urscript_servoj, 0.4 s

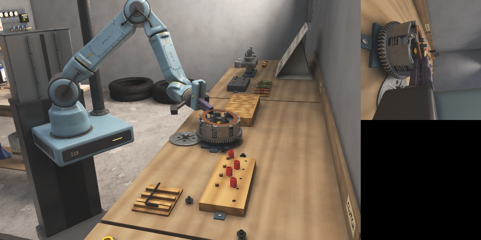R joints -67 45 -24 119 -134 67 63, 538 307 93, 98 -14 -16, 16 -3 99, 2. Torso joints 482. Base. Camera 1305 -438 460, -73 59 -35, 64 77 -5
servoj([-1.1769, 0.7850, -0.4223, 2.0755, -2.3413, 1.1654, 1.1025])
rq_move(247)
set_torso([0.482])
set_base([0.000, 0.000, 0.0000])

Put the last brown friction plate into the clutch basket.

servoj([-1.1744, 0.7948, -0.4191, 2.0747, -2.3444, 1.1681, 1.1097])
rq_move(255)
set_base([0.000, 0.000, -0.0001])
